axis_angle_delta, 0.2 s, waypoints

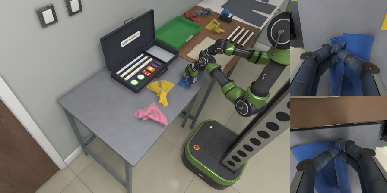R 421 -116 823, -4 0 -100, -100 -2 4, 0, tips 0 -7 145, 12 2 146, -12 3 146. L 413 84 826, -4 0 -100, 100 1 -4, 0, tips 0 6 145, 12 -3 146, -12 -2 147. Base. Camera 115 1000 1761, 37 -52 -77, -77 -63 5

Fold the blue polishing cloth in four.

right position: 0.0 0.0 0.0; rotation: -0.08 -1.00 -0.03 0.1; thumb: 0.0 2.3 -1.3; index: 0.0 -1.9 -1.0; middle: 0.0 -1.8 -1.0
left position: 0.1 0.0 -0.2; rotation: 0.04 -1.00 -0.05 0.1; thumb: 0.0 -2.3 -1.3; index: 0.0 1.7 -0.9; middle: 0.0 2.0 -1.1
base: 0.0 0.0 0.0
